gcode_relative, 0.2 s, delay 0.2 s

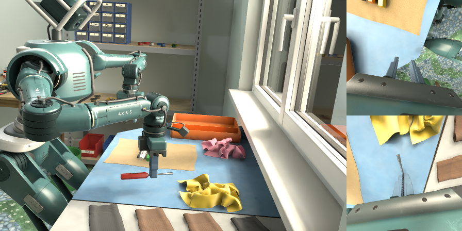R 439 -319 799, 1 0 -100, 33 -95 0, 4. L 273 168 808, 1 0 -100, -100 0 -1, 31. Base. Camera 541 -1229 1242, -6 96 -28, 100 7 6

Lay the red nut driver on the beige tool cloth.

T1 G91 G1 X-7.0 Y32.3 Z0.2 A0.1 B-0.2 C8.0 S0.0
